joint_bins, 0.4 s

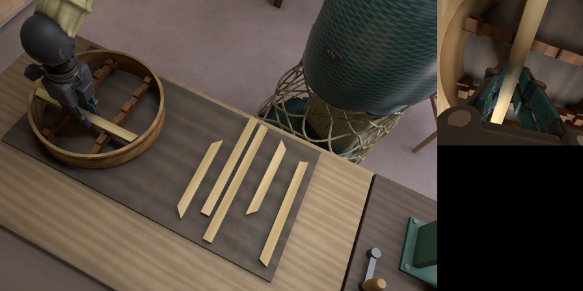R joints 134 13 22 88 -31 -55 85, 834 -164 84, 0 0 -100, -86 -52 0, 21. Torso joints 488. Camera 860 334 768, -33 -34 -88, -83 54 10

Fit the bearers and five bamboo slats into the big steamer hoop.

125 127 127 129 128 132 128 0 128
